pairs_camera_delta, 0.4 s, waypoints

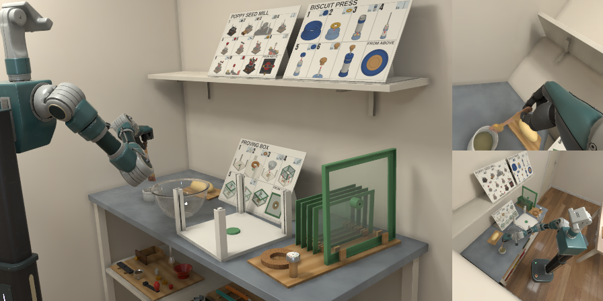R -367 -22 2104, 20 78 60, 30 -63 72, 0, tips 16 38 124, 17 54 125, 7 45 63, -10 43 56, -22 41 51. Base. Camera 710, -5 -97 -23

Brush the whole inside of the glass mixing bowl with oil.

position x=-2 y=+30 z=-2 grip=+1 thumb thumb_x=+1 thumb_y=+11 thumb_z=-4 index index_x=+2 index_y=-11 index_z=-4 middle middle_x=+0 middle_y=-1 middle_z=+0 ring ring_x=+0 ring_y=-1 ring_z=+0 little little_x=+1 little_y=-1 little_z=+1 | base forward=+0 left=+0 turn_left=+0.0
